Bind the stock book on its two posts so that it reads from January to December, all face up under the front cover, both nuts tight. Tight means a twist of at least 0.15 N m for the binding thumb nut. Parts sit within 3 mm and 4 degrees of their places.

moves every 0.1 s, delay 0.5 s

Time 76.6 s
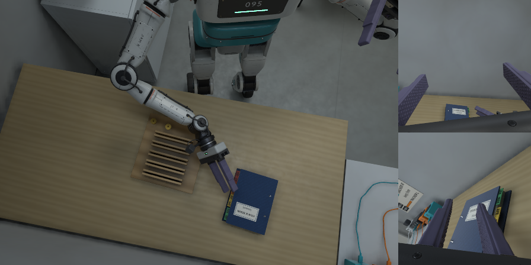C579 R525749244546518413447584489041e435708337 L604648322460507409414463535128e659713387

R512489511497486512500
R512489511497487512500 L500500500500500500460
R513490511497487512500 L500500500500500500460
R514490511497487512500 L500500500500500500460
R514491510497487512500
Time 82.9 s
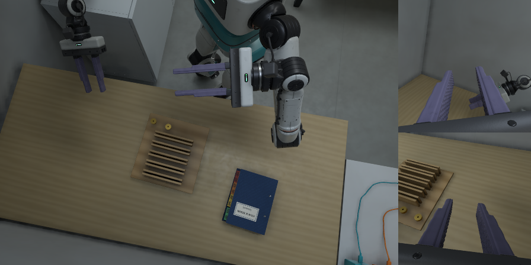C579 R406723328508564423401513500041e416652448 L481650308401510497493461592038e566713289

L475520511503508491500e485496497
L473522513503508490500e483495497
L473525514502509489500e482494498
L473528516502509488500e482494498
L473532518501509487500e481493498
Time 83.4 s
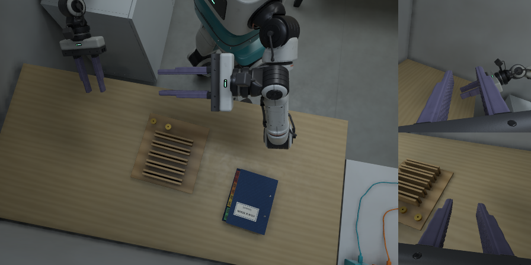C579 R406723328508564423401513500041e416652448 L471657311403521509499456590038e559712288

L474535519500508486500e481492498
L475538520500508486500e480491499
L477540519499508485500e481490499
L480543518497508485500e482488499
L483545517496507484500e482487499
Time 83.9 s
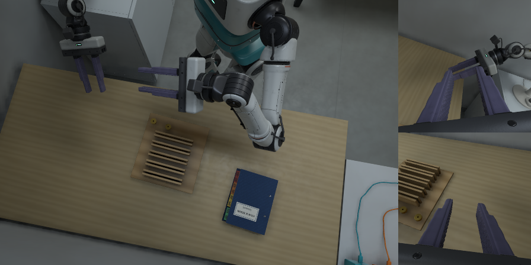C579 R406723328508564423401513500041e416652448 L456671319412540526504452587038e550709287

L486547515495506484500e481487500
L490547511494505484500e483487500
L494547507493505485500e485486500
L497547503492504485500e485486501
L499546499492503485500e486485501
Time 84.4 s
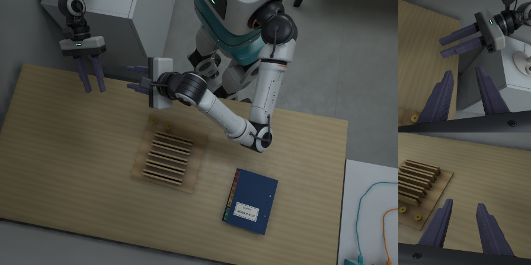C579 R406723328508564423401513500041e416652448 L443693329432564537504453588038e539704286

L502544494491502486500e488485501
L505541490491502486500e487485502
L507538487491501487500e489487502
L508534484490500488500e492487501
L509530482490500490500e493487501
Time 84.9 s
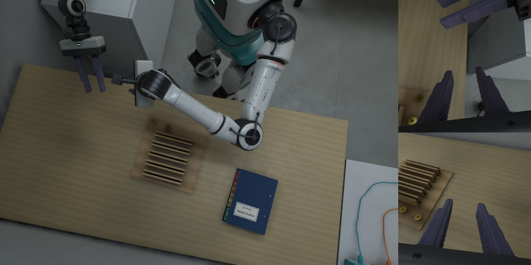C579 R406723328508564423401513500041e416652448 L439719334458585533500464593038e530697286

L509526480491500491500e494488501
L509522480492500491500e493489502
L508518481493499492500e494491502
L507514483493499494500e494491502
L507511484494499495500e497493501
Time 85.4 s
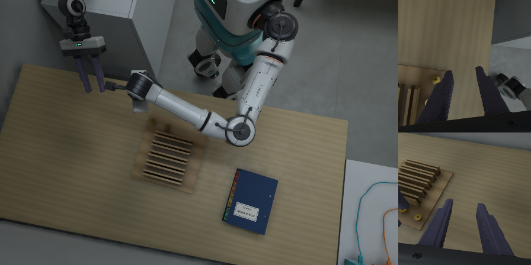C579 R406723328508564423401513500041e416652448 L442740327482597518495481598038e523689287

L506508487496499496500e497495501
L504506491497500497500e497494501
L502503495
L501501498499500500500
hold
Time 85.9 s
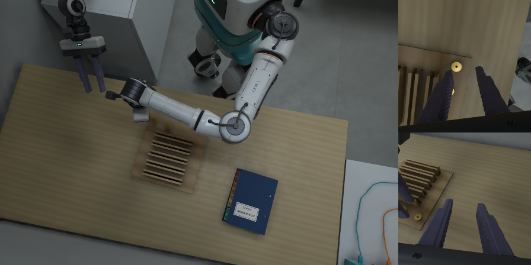C579 R406723328508564423401513500041e416652448 L447750317496600504492496600038e520683288

hold
hold
L500503500
L500507501
L500514501500500499500
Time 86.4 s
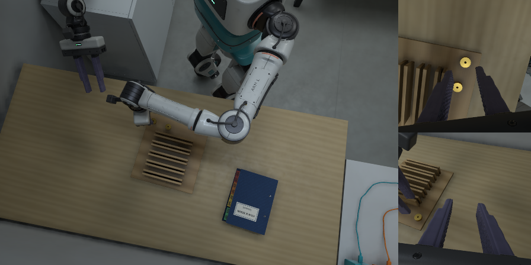C579 R406723328508564423401513500041e416652448 L448753313500600500492500600038e519681288

L500520501
L500523501
L500523500
L500523500
L499523501
L500521500
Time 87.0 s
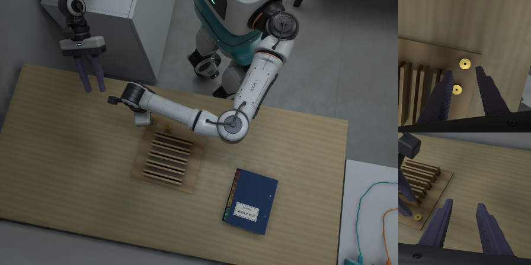C579 R406723328508564423401513500041e416652448 L448757314501600500492500600038e519683288

L500518500
L500513500
L500508500
L500504500
hold
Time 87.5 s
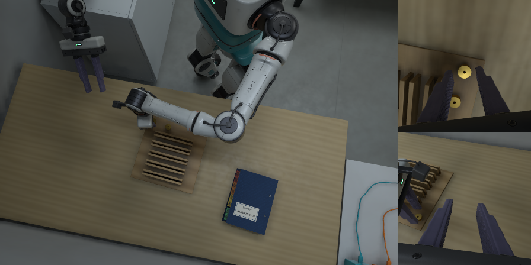C579 R406723328508564423401513500041e416652448 L448770314501600500492500600038e518689289

hold
L500500500500499500462
hold
hold
hold
